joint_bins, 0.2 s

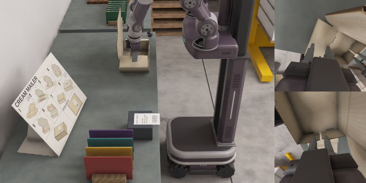R joints -5 28 28 102 0 23 -83, 422 -160 79, 1 0 -100, 100 -4 1, 27. L joints -6 34 6 117 34 21 -12, 428 107 114, 7 -21 -98, 22 -95 22, 39. Torso joints 712. Base. Camera 357 1808 1103, 3 -81 -58, -100 -1 -3

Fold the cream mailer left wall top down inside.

128 129 128 127 128 127 128 81 153 132 137 124 192 148 12 158 130 128 128 128
